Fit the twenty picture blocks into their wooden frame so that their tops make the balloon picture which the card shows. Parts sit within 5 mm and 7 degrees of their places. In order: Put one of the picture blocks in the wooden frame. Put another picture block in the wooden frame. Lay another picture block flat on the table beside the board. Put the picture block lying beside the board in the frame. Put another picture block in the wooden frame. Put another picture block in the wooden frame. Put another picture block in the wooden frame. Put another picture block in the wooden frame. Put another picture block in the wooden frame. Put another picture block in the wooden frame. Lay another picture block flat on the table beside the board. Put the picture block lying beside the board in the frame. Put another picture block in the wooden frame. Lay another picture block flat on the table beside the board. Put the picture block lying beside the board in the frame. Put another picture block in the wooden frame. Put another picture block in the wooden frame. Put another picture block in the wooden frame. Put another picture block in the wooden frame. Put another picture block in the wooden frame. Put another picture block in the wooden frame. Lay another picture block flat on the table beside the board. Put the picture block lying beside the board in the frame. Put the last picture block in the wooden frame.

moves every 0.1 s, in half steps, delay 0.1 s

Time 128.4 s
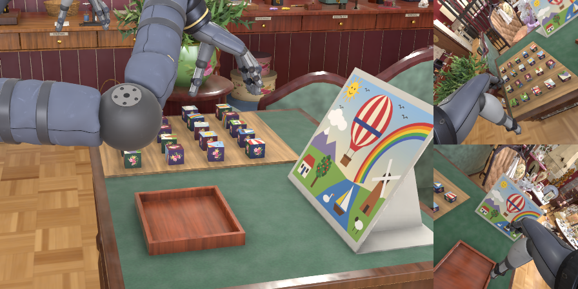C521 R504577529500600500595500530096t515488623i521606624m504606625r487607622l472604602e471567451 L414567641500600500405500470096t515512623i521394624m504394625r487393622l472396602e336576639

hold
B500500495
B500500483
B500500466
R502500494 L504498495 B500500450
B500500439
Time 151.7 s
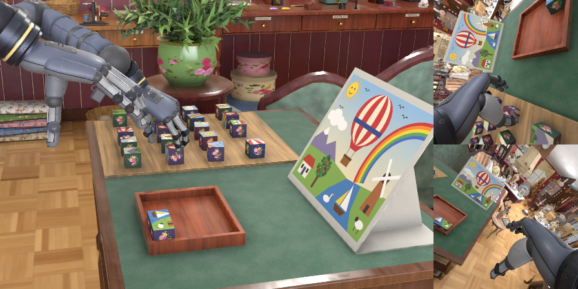C521 R461568443520598505595479524096t515488623i521606624m504606625r487607622l472604602e405569370 L471625593518594530415500553067t515494624i524412626m507412626r490460566l479461559e379559638

L483500609511530490500
L484500597508528492500
L484502591510526492500
L485500585510524492500
L486500583508524492500e466510495
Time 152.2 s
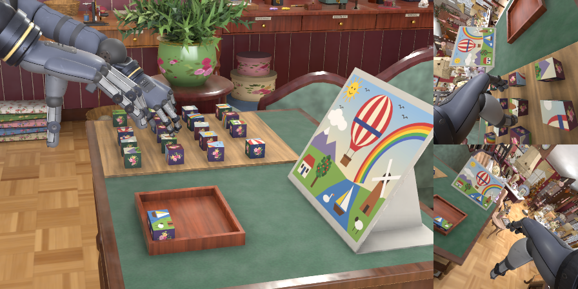C521 R461568443520598505595479524096t515488623i521606624m504606625r487607622l472604602e405569370 L467625620532589532430500572067t515494624i524412626m507412626r490460566l479461559e364551636

L483500587506526491500e464538496
L479500594506528491500e464548496
L477502600507530489500
L476502603507532488500
L475502601508530488500
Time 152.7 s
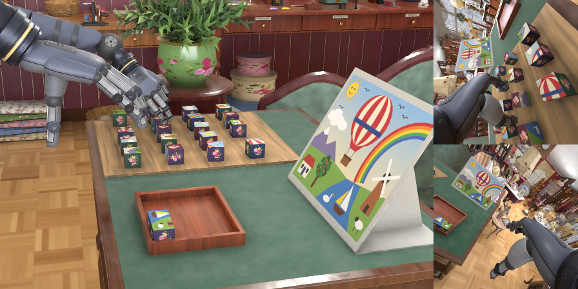C521 R461568443520598505595479524096t515488623i521606624m504606625r487607622l472604602e405569370 L462625642546584528448500585067t515494624i524412626m507412626r490460566l479461559e357560635

L480504582507524489500
L487508557504516493500
L494508531503510497500
L496506514
hold
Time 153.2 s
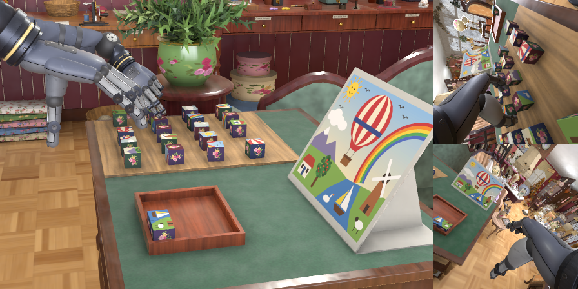C521 R461568443520598505595479524096t515488623i521606624m504606625r487607622l472604602e405569370 L459626658556580522463500593067t515494624i524412626m507412626r490460566l479461559e359567636

hold
L500502500i500499500m500501500
L502512501t500495500i500503500m500505500
L502520501
L502528501m500505500
L500530500t500496500i500503500m500505500
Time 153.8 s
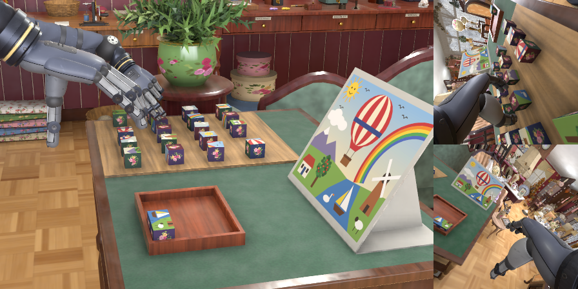C521 R461568443520598505595479524096t515488623i521606624m504606625r487607622l472604602e405569370 L459629659556580522463500593060t515491625i524414626m507416626r490460566l479461559e360567636

L500528500t500496500m500505500
L500522500t500496500i500504500m500505500
L500514500t500496500i500504500m500506500
L498508499t500496500i500504500m500506500
Lt500496500i500505500m500506500
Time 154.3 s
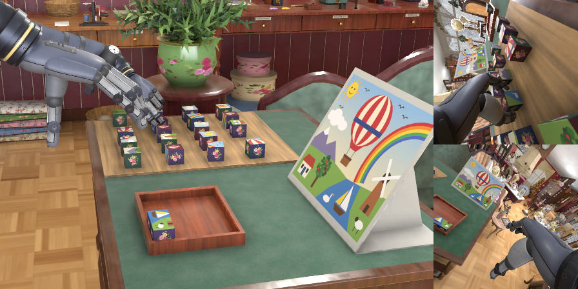C521 R461568443520598505595479524096t515488623i521606624m504606625r487607622l472604602e405569370 L459635659556580522463500593049t515485624i524419626m507424626r490460566l479461559e362568636

Lt500496500i500506500m500506500
Lt500496500i500506500m500506500
Lt500501500i500507500m500501500
Li500507499m500500499
L500498500i500507500
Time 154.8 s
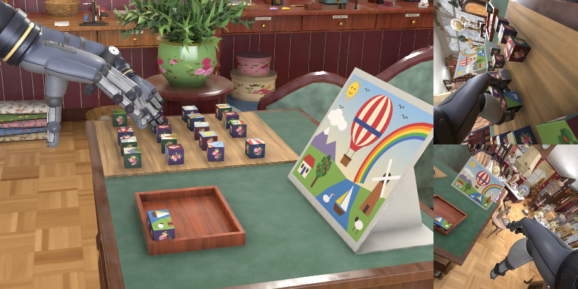C521 R461568443520598505595479524096t515488623i521606624m504606625r487607622l472604602e405569370 L459636659556580522463500593039t515482625i524428626m507430626r490460566l479461559e362568636

L500488500t500498500i500502500m500502500
L500474500t501492499i499502499m500503499r500500499
L501448498499502502500t501487498i499504498m500505498r500500497l501499498
L500428492499502504500m500505498
L503434472497502512500i499506499m499506499r500500497l501500497
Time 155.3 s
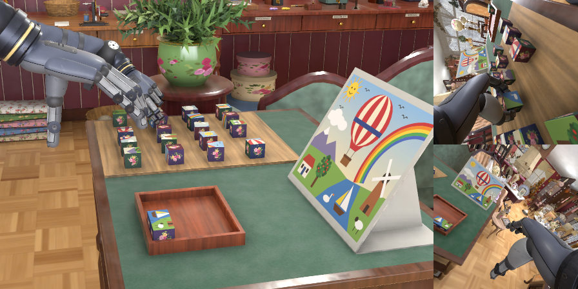C521 R461568443520598505595479524096t515488623i521606624m504606625r487607622l472604602e405569370 L459630659556580522463500593036t515482624i524431625m507431625r490460565l479461559e360567636

L507454450492502521500r500500497l500500497
L511474420487502532500r500500497
L514490394485504541500m500505498r500500497l500500498
L516496378483506549500r500500497l500499498
L518498372482506553500
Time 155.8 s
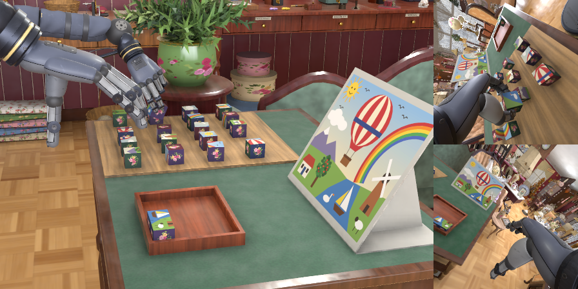C521 R461568443520598505595479524096t515488623i521606624m504606625r487607622l472604602e405569370 L460620642537592514466499594036t515482624i524431625m506431626r490460560l479461555e364562637

L518498372482504553500r500499498l500499498
L518500370482504553500
L516500370482504553500
L516500370482504553500t499489499r499499499l500499499
L516500372484506554500
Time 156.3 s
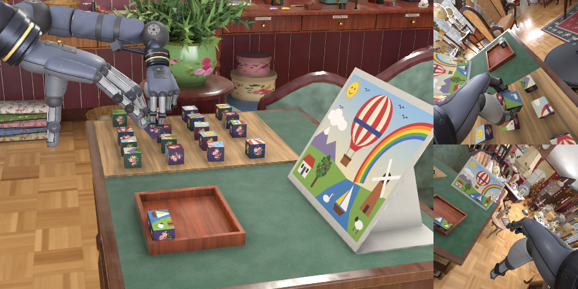C521 R461568443520598505595479524096t515488623i521606624m504606625r487607622l472604602e405569370 L463620607489599497470500596036t515482624i524431625m506431625r490459558l478459552e387562637

L517502374484506552500e612514468
L516502386488504546500t501488498i500505499r500499499l500500499e601508463
L513504406490502539500
L507516436493502527500
L502530463496500515500
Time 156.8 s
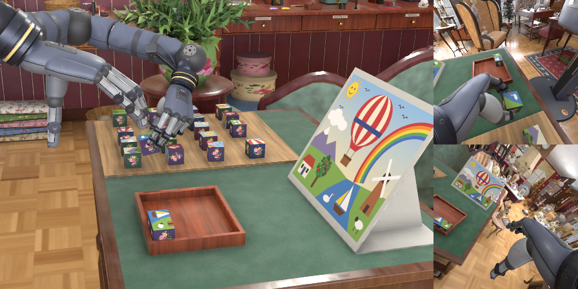C521 R461568443520598505595479524096t515488623i521606624m504606625r487607622l472604602e405569370 L465620575447584487475499597036t514482625i524432626m506431625r490458556l478458551e414566629

L500554485497500505500
L499570498
L500560500
L500540500
L500522500
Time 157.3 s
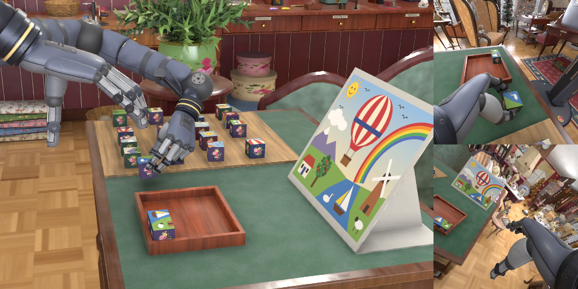C521 R461568443520598505595479524096t515488623i521606624m504606625r487607622l472604602e405569370 L465633570441579485476500597036t514482625i524432626m506431625r490458556l478459551e420572625

L500512500
L500506500
hold
hold
hold
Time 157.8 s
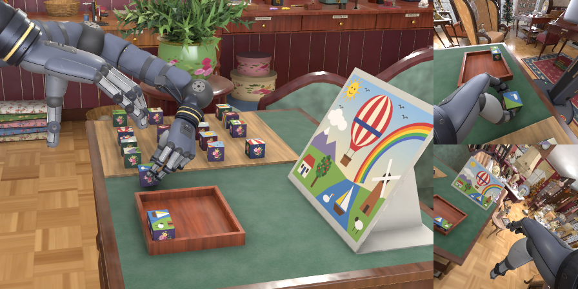C521 R461568443520598505595479524096t515488623i521606624m504606625r487607622l472604602e405569370 L466637570442580485475500597036t514482625i524432626m506431625r490458556l478459551e420573624

Lt501494499i500503499m500503499
L500498500t499500500i500501500m500501500
Lt500501500i500498500m500498500
L500496500t500502500i500497500m500497500
L500486500t500503500i500496500m500496500
L500474500t501507500i500490500m500491500r500501502l500501501
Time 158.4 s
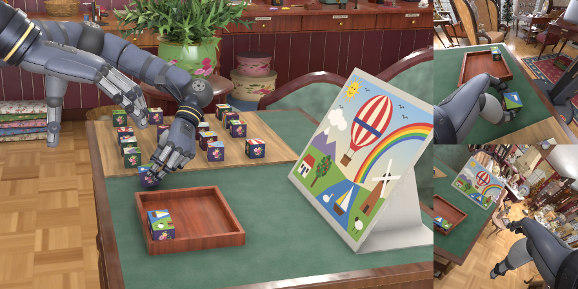C521 R461568443520598505595479524096t515488623i521606624m504606625r487607622l472604602e405569370 L466636571442580485475500597040t514484625i524429626m506429625r490458556l478459551e420573624

L500462500t501508500i500487500m500488500r500503503l501503503
L500458500502500499500t501505500m500490500r500501506l501502505
L498470501502500492500r500500504
L496486499504500485500r500501503
L494494498508500469500t500499500r500500502l500500502
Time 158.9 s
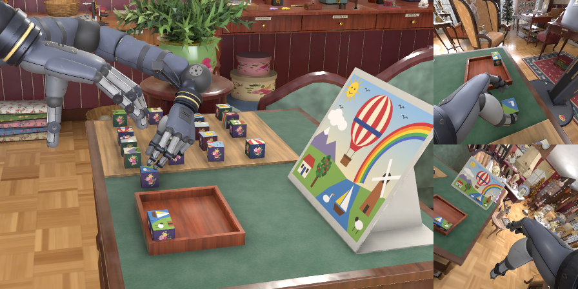C521 R461568443520598505595479524096t515488623i521606624m504606625r487607622l472604602e405569370 L465628571446583487475500597061t515492625i524416626m506416625r490460562l478461556e417570627

L492496500512500456500i499500500r500500502
L489496501512500447500r500500502l500500502
L490496499513500445500r500500502
L492498500511500451500r500500502l501500502
L492500500510500461500
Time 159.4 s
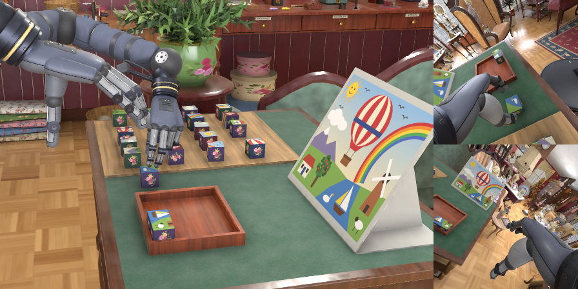C521 R461568443520598505595479524096t515488623i521606624m504606625r487607622l472604602e405569370 L465628571484599496475500597060t515491625i523416626m506416625r490460565l478461558e404566633

L496500501506500477500
L498500499503500488500
hold
hold
hold
